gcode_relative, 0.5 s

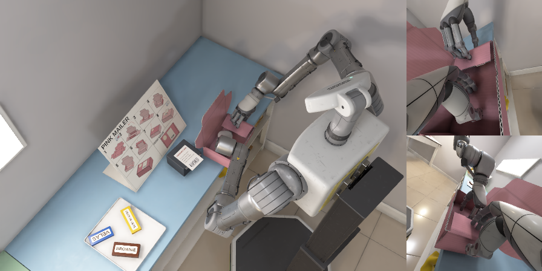R 528 -158 855, 5 24 -97, 1 97 24, 44, tips 14 21 134, 26 84 136, 6 79 134, -11 82 131. L 495 -31 798, 0 0 -100, -71 71 0, 44, tips 14 -21 134, 25 -81 135, 7 -83 135, -12 -84 131. Base. Camera -158 733 2527, 38 -36 -85, -68 -74 1

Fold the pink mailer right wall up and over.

T1 G91 G1 X4.3 Y3.6 Z-17.3 A-9.1 B0.7 C7.2 S44.0
T1 M100 (index) -0.9 -2.2 0.0
T1 M100 (middle) -0.3 1.6 1.3
T2 G91 G1 X0.3 Y0.3 Z-0.2 A0.0 B0.0 C0.0 S47.8
